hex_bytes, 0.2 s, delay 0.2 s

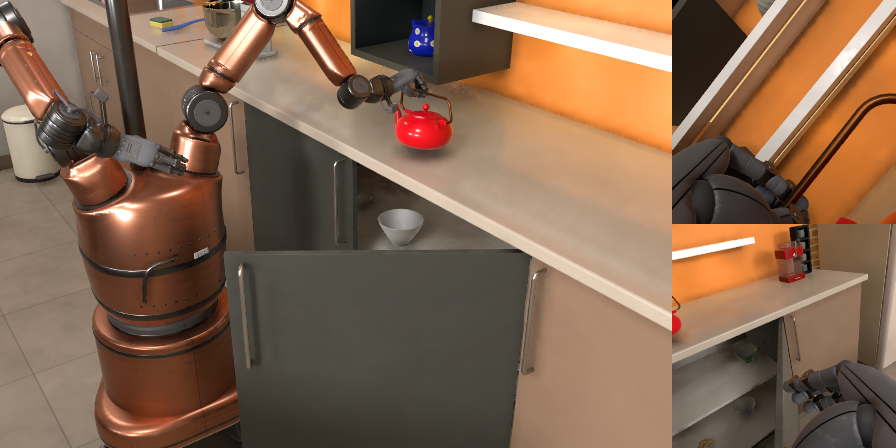R -363 584 1440, 25 57 78, 92 12 -38, 81, tips 13 -10 103, 18 89 104, 3 90 105, -11 90 102. L 220 624 1948, 65 64 41, -54 77 -35, 0, tips 12 -36 104, 17 -41 104, 3 -39 103, -11 -38 102. Camera 1685, -1 46 89, 100 2 0

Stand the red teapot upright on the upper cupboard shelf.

800800800800800800000800800800800800800800800800800800800800800800800800800FFF800800800800800800800800800800800800
